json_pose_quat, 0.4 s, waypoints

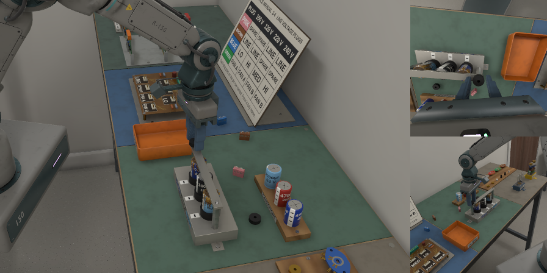R 510 137 967, 0 0 -100, -53 85 0, 34. Base. Camera 620 -697 1592, -8 80 -59, 99 14 4
{"arm": {"position": [0.510, 0.137, 0.967], "rotation": [0.001, 0.276, -0.961, -0.001], "gripper": 0.034}, "base": [0.000, 0.000, 0.000]}

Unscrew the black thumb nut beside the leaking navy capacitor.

{"arm": {"position": [0.511, 0.137, 0.967], "rotation": [0.003, -0.184, -0.983, 0.002]}}
